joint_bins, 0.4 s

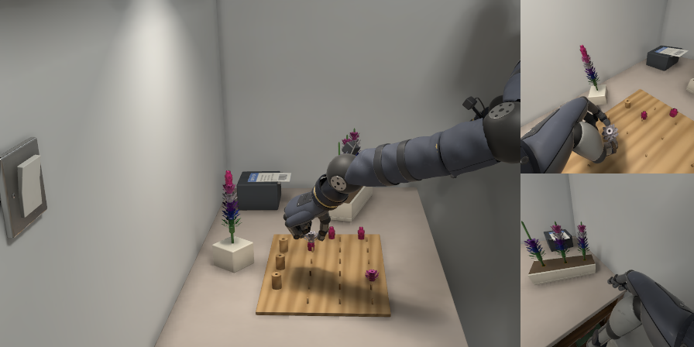R joints -33 18 -24 135 -30 -60 85, 335 -147 104, 34 37 -86, 78 -63 3, 96, tips 15 -12 123, 21 106 124, 4 106 125, -13 107 122, -28 104 102. L joints 22 65 -45 89 83 -29 14, 526 352 97, 0 -42 -91, -100 1 0, 15, tips 15 -25 124, 16 -67 125, 7 -45 63, -10 -42 56, -22 -41 51. Torso joints 773. Camera 115 1601 652, 36 -88 -30, -93 -37 -5

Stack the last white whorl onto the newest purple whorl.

128 128 128 128 128 128 128 255 128 128 128 128 128 128 128 128 128 128 128 128 128 128 128 150 121 123 171 63 97 209 0 128 128 128 128 128 128 128 128 128 127 127 127 128 128 128 128
